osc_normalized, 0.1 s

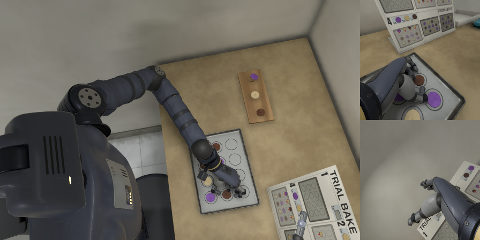R 556 -246 370, 81 56 17, 55 -83 11, 96, tips 15 -12 123, 21 106 124, 4 106 125, -13 107 122, -28 104 102. L 396 -64 5, -25 -51 -82, -89 45 0, 30, tips 16 -16 107, 16 -78 107, 6 -43 73, -10 -41 65, -21 -39 59. Camera 320 -185 1091, -1 40 -92, 95 -27 -12

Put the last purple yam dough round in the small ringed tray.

[0.000, 0.000, 0.000, 0.000, 0.000, 0.000, -1.00, 0.000, 0.000, 0.000, 0.000, 0.000, 0.000, 0.000, 0.000, 0.000, 0.000, 0.000, 0.000, 0.000, 0.000, 0.000, 0.008, 0.008, 0.025, 0.000, 0.000, 0.000, 0.37, 0.000, 0.000, 0.000, 0.000, 0.000, 0.000, 0.000, 0.000, 0.000, 0.000, 0.007, 0.005, 0.003, 0.000, 0.007]
